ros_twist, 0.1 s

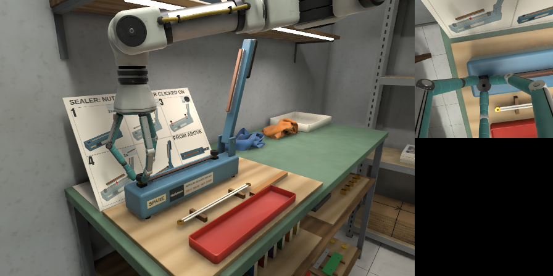R 653 -92 105, 0 0 -100, -67 -74 0, 18, tips 0 -15 199, 13 8 199, -13 8 199. Camera 198 204 342, 63 -73 -28, -76 -65 0

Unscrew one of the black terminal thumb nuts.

twist: {linear: {x: 0.000, y: 0.003, z: -0.009}, angular: {x: 0.07, y: 0.02, z: -1.15}}
gripper: {position: 0.019}
thumb: {thumb_x: 0.000, thumb_y: 0.000, thumb_z: 0.000}
index: {index_x: 0.000, index_y: 0.000, index_z: 0.000}
middle: {middle_x: -0.012, middle_y: 0.010, middle_z: -0.009}
